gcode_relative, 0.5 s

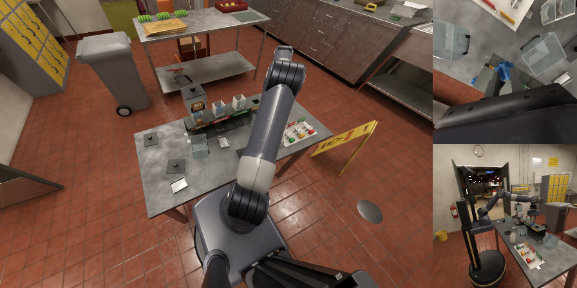R 511 -433 215, -4 -5 -100, -76 65 0, 24. Base. Head -24 56. Camera 6 124 751, 51 -22 -83, -40 -92 0

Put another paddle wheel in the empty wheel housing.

G91 G1 X54.7 Y104.6 Z57.5 A-2.0 B2.1 C-34.1 S18.7
